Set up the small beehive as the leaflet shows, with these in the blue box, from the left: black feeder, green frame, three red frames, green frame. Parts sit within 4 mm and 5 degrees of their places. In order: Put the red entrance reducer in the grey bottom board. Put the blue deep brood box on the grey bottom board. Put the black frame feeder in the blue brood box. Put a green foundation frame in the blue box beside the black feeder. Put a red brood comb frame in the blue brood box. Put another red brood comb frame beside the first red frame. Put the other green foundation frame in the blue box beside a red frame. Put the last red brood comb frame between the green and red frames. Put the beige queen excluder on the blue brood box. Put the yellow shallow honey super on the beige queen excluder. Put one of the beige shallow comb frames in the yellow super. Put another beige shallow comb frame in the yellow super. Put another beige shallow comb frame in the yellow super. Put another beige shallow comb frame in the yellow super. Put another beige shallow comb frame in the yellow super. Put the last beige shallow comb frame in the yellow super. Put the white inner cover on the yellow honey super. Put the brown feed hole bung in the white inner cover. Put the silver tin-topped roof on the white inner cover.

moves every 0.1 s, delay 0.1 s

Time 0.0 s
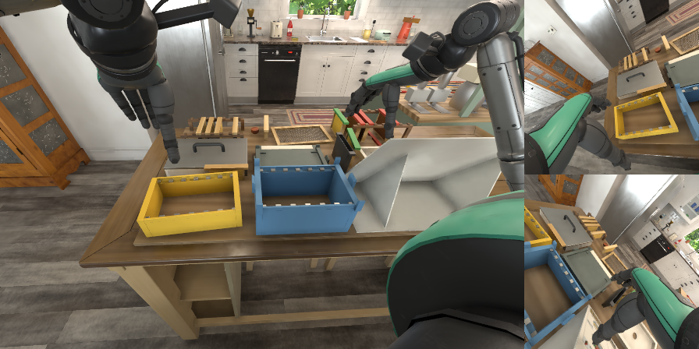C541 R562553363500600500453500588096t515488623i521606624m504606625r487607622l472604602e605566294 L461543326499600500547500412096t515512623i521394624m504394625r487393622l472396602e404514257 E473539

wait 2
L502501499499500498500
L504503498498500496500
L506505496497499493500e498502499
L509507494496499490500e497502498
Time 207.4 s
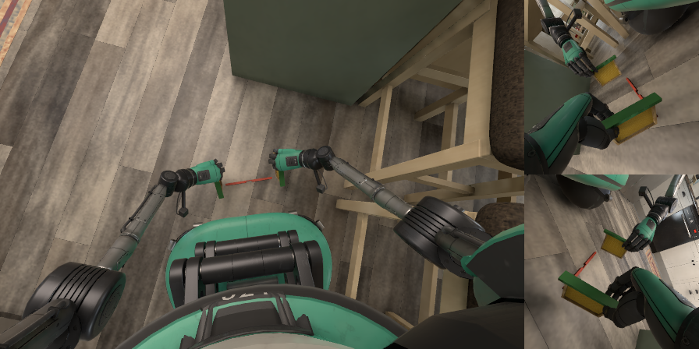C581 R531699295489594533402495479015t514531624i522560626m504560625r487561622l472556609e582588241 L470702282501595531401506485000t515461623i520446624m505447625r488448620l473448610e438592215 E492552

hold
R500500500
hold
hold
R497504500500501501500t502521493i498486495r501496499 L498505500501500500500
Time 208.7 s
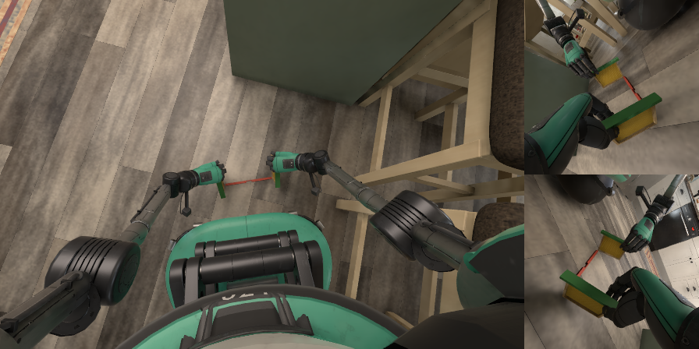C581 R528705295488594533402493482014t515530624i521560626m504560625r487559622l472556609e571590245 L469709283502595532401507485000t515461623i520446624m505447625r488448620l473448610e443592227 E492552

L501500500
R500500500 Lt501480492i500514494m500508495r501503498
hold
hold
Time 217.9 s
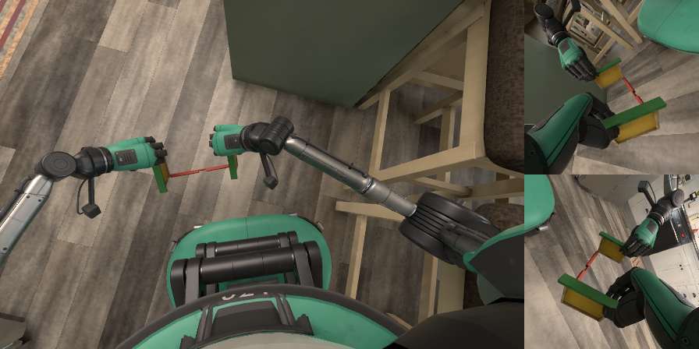C580 R485647299492594534402498482015t515530624i520560626m503560625r488560622l472556609e583587246 L434652288497595532402503482000t516461623i521447624m505447624r488447620l473448610e400573195 E492552

R500481500e499474501 L501480501e503481500
R500478501e498471501 L501477500e504478500
R500475501e498470500 L500475500501500499500e503477499
R500473500500501500500e499470500 L500473500e502476499
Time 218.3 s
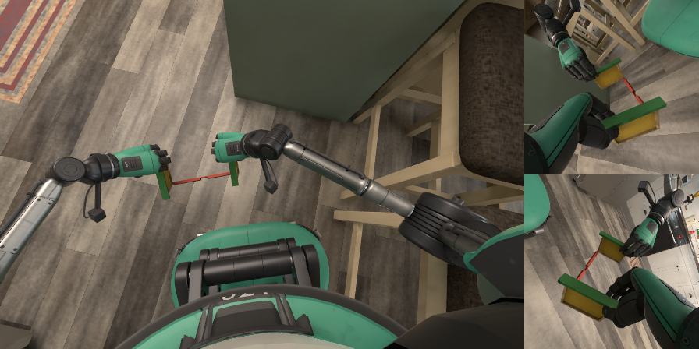C576 R484650305492594534402498482015t515530624i520560626m503560625r488560622l472556609e582588253 L433655294497594533402504482000t516461623i521447624m505447624r488447620l473448610e401576201 E492552

R500476499e499471499 L501476500e503477499
R500478500e498471499 L500478500e504478500
R500479499e497472499 L500479500e505479500
R500479500e497472498 L501479499e505479500
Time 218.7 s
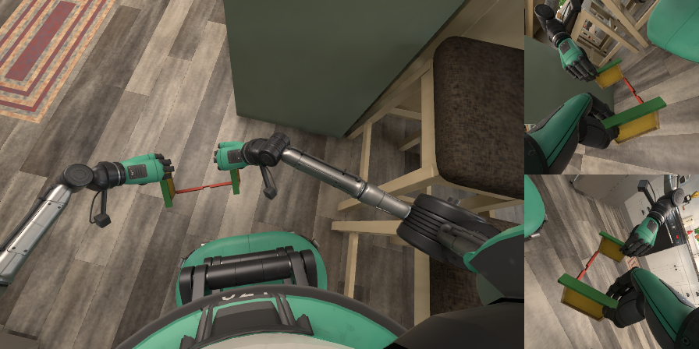C572 R483653311492594534402498482015t515530624i520560626m503560625r488560622l472556609e580589259 L432658300497594533402504481000t516461623i521447624m505447624r488447620l473448610e401580206 E492552

R500480500e497472498 L501479499e505478500
R500479500e497472498 L500478500e504478500
R500479499e497473498 L500480500e505479501
R501481499e497473498 L501481500e505480501
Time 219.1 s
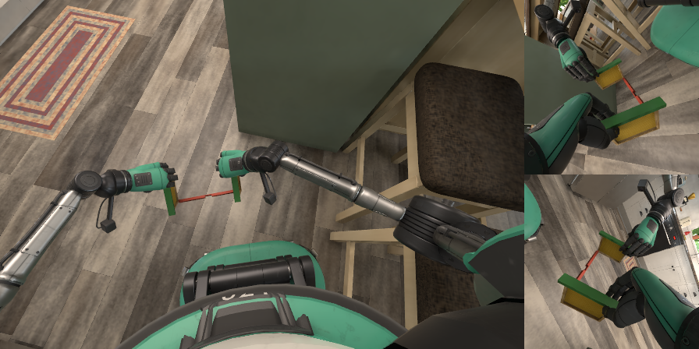C568 R482657317492594534402498482015t515530624i520560626m503560625r488560622l472556609e578589264 L431662306497594533402504481000t516461623i521447624m505447624r488447620l473448610e403583212 E492552

R500480500e497473498 L501479500e505479500
R500479500e496474498 L500479499e505479500
R500480499e496474497 L500481499e505479500
R501480499e497474497 L501479499m499509496r501501500e504479500
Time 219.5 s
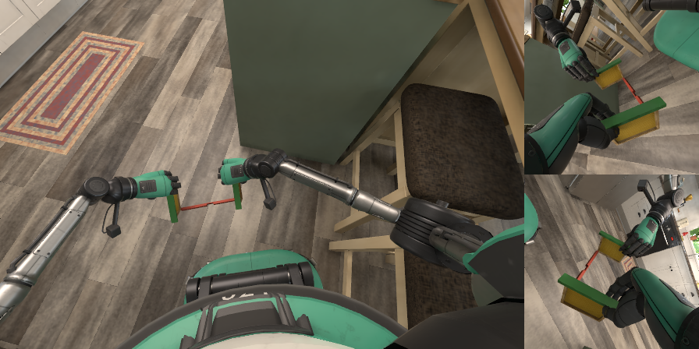C565 R481661322492594534402498481015t515530624i520560626m503560625r488560622l472556609e576590269 L430665311497594533402504481000t516461623i521447624m505447624r488447620l473448610e404586217 E492552

R500479499e497474498 L500479500e504479500
R500480500e496475498 L500480499e505479501
R500479500e496475497 L500479500m500508496e504479501
R500479499e496475497 L501479499e504479501
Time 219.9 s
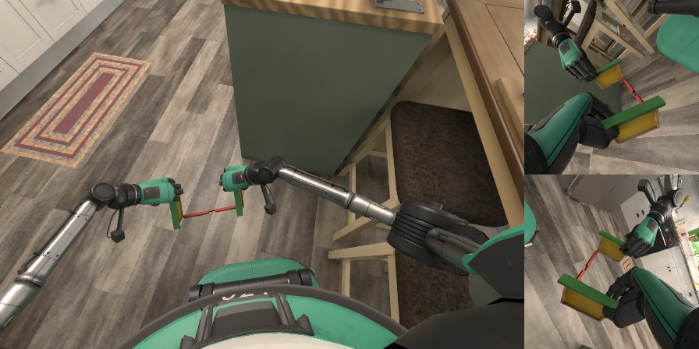C562 R480663327492594534402498481015t515530624i520560626m503560625r488560622l472556609e573590273 L429667316497594533402504481000t516461623i521447624m504447625r488447620l473448610e405588222 E492552

R500479499e496475497 L501479499e504479500
R500478500e497475498 L501479499e504479500
R500480500500500500500e496476498 L500480500e504479501
R500480500e496477497 L500480499499500500500e504479501
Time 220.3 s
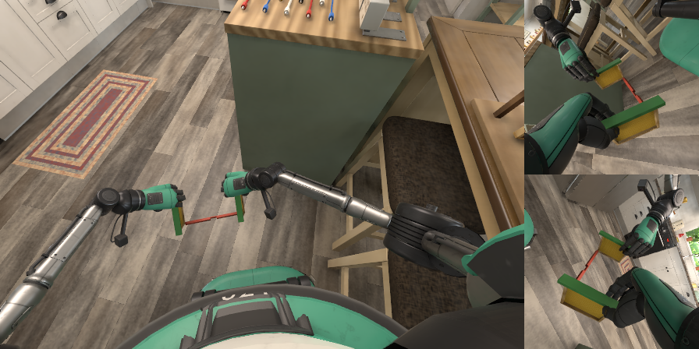C560 R480665331492594534402498481015t515530624i520560626m503560625r488560622l472556609e571590277 L428670320497594533402504481000t516461623i521447624m504447625r488447620l473448610e406590227 E492552

R500479499e497477497 L501479499e504479500
R500479500e497477497 L501479500e504479500
R501480499e496478497 L500480500e504480500
R500481499e496478497 L500481499e504480500
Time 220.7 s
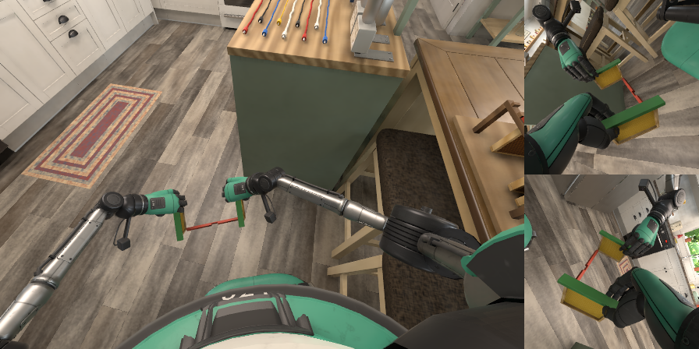C557 R479666335492594534402498481015t515530624i520560626m503560625r488560622l472556609e569591279 L428671323497595532402503481000t516461623i521447624m504447625r488447620l473448610e407591231 E492552

R500480499t501521494i501487495m501496499r500497499e496478497 L500480499e504480500
R500479500e496478497 L500480499e504479501
R500479500e496478497 L500479499e504479501
R500479499e496478497 L501479500e503479501
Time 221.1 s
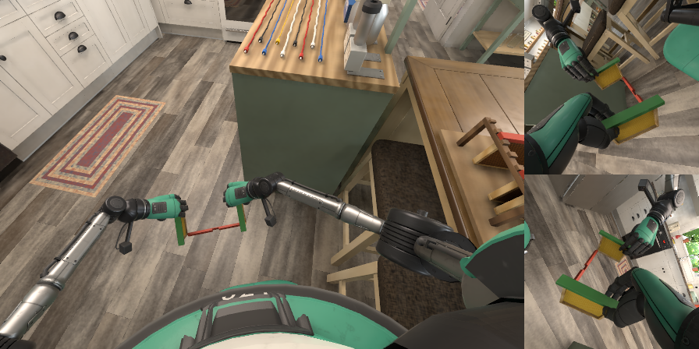C556 R479668338492594534402498481015t514530625i522559626m504561626r487561622l472556609e567591281 L428672326497595532402503481000t516461623i521447624m504447625r488447620l473448610e408592234 E492552

R500479499t503522492i498489495r500495498e497478497 L500479499e503479501
R501481500499500500500e495478497 L500480499e504479501
R500484499e493479497 L500484499499500500500e506480503
R500488499t502521493i499486495r500497499e494482497 L500488500e506483504
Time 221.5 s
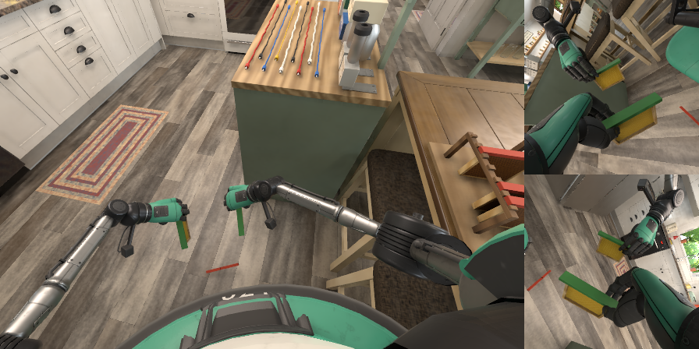C554 R478670340491594533402498481015t515531624i521561626m504560626r487560622l472556609e564592282 L427674329497595532402503481000t517461623i521446625m503448625r488448620l473448610e410593237 E492552

R501491500e496488497 L500490500t503478491m501507496e504488502
R500494500e498495498 L500494500e502494500
R500497500500500499500e500499499
R500499500
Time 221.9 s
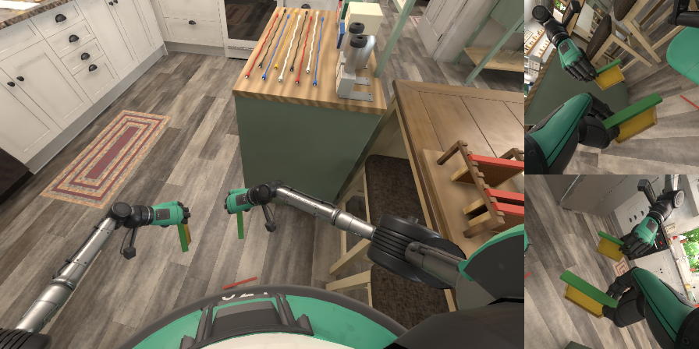C554 R478672341492594533402498481015t515531624i521560626m504560626r487560622l472556609e563592282 L427676329497595531402503481000t517461623i521446625m504448625r488448620l473448610e411594239 E492552

L500498500
hold
hold
B499501501
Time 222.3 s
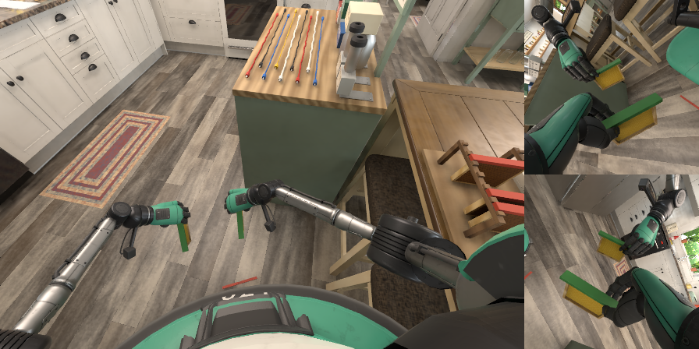C554 R478671341492594533402498481015t515531624i521560626m504560626r487560622l472556609e563592282 L427676329497595531402503481000t517461623i521446625m504448625r488448620l473448610e411594238 E492552

Rt500521493 B495506508
B488514520
B482521530
B479524534
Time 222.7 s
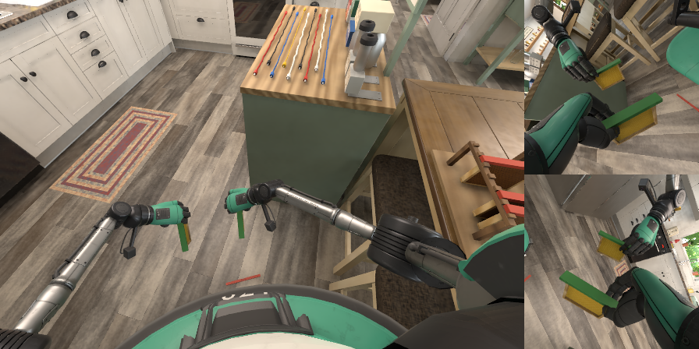C554 R478672340492594532402498481015t515531624i521560626m504560626r487560622l472556609e562592281 L427676329497595531402503481000t517461623i521446625m504447625r488448620l473448610e410593237 E492552

B481523532
B486517524
Lt502478491 B493508512
hold
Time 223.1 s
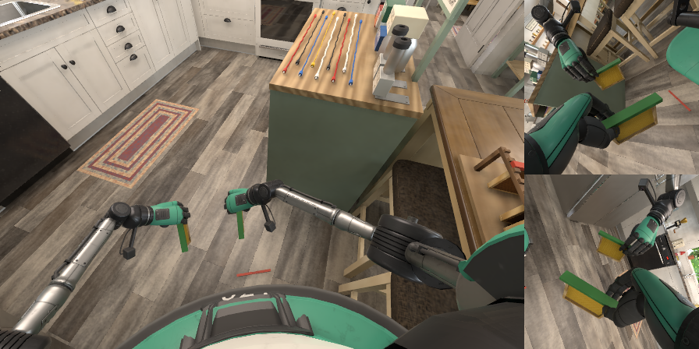C553 R479671341493594533402499481015t515531624i521560626m504560626r487560622l472556609e564592283 L428676330498595532402504481000t517461623i521446625m504447625r488448620l473448610e412594240 E492552

hold
hold
hold
hold
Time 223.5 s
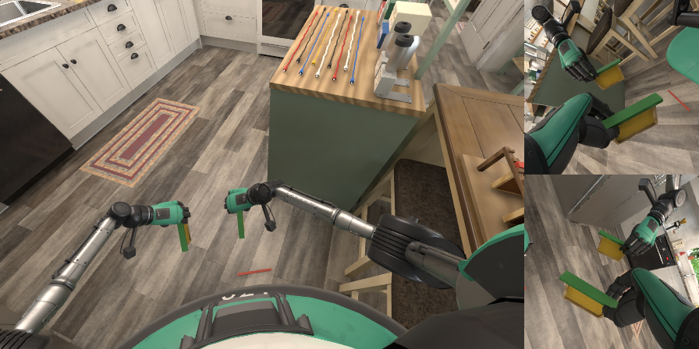C554 R478671341492594533402498481015t515531624i521560626m504560626r487560622l472556609e563592282 L427676329497595531402503481000t516461624i521446625m504447625r488448620l473448610e411594238 E492552

hold
hold
hold
hold
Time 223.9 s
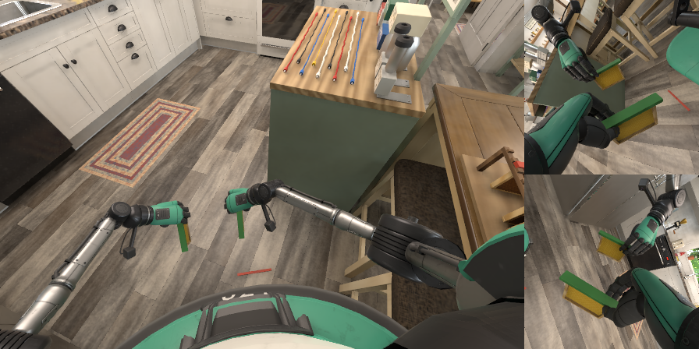C554 R478671341492594533402498481015t515531624i521560626m504560626r487560622l472556609e563592282 L427676329497595531402503481000t516461624i521446625m504447625r488448620l473448610e411594238 E492552

hold
R500501499 L500501499
R500505500e500506499 L500505500e501506500
R500509500e500512499 L500509500e500511499
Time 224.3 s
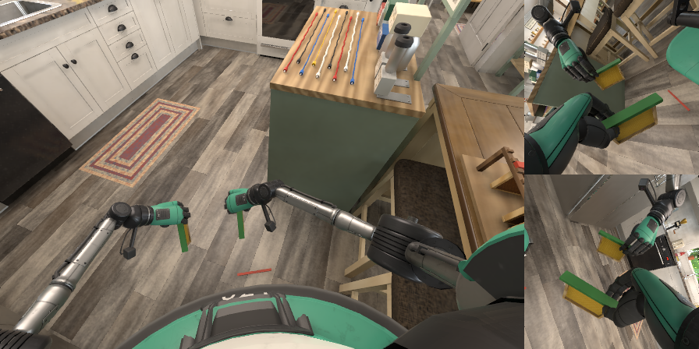C554 R478672341492594533402498481015t515531624i521560626m504560626r487560622l472556609e563592282 L427676329497595532402503481000t516461624i521446625m504447625r488448620l473448610e411594239 E492552

R500513499e501516499 L500512500t501479491m500508495e499515499
R500514500e502518500 L499514500e499517499
R500518500e502521500 L500518499e499520499
R500522500e501523500 L500522499e500522500
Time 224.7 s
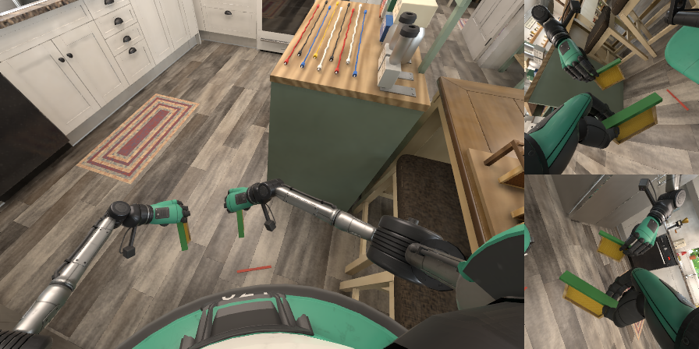C555 R478672339492594533402499481015t515531624i521560626m504560626r487560622l472556609e563593280 L427676327497595531402503481000t516461623i521446625m503447625r488448620l473448610e411594236 E492552

R500525499e499524501 L500525500e501523502
R500523499e500523501 L500523500e500522501
R500520500499500500500e502522501 L500519500e499521500
R500519500t500521493m500495498r501497499e502522502 L500519500499500500500e499521500
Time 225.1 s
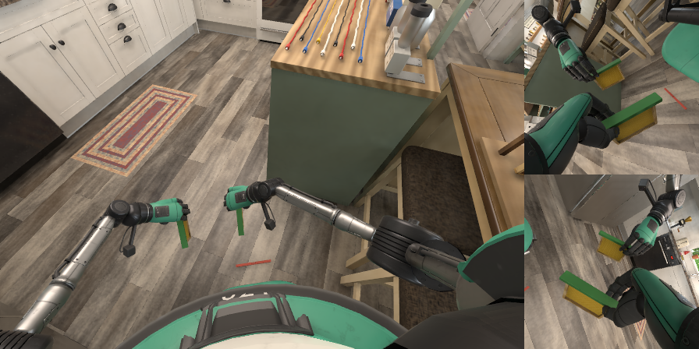C556 R479673336492594532402498481015t515531624i521560626m504560626r487560622l472556609e564593277 L428677324497595531402503481000t516461623i521446625m503447625r488448620l473448610e412594234 E492552

R500520500e503523502 L500521499e498522500
R500520500e504524501 L500521500e497522499
R500520500e503524501 L500520500e497522498
R500520499e504523502 L500519500e498522498
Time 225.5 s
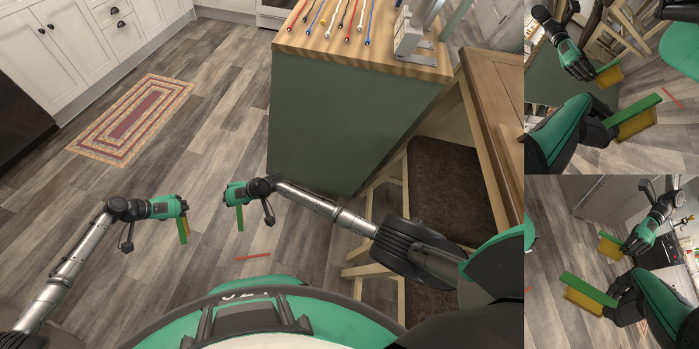C558 R480672332492595532402499481015t515530624i521560626m504560626r487560622l472556609e566593274 L428676321497595530402503481000t516461623i521446625m503447625r488448620l473448610e412593230 E492552

R499520499e503523502 L500520499e498522499
R500520500e503523502 L500520499e497521499
R500519500e504523502 L500520500e497521499
R500520500e503524502 L500521500e498522499
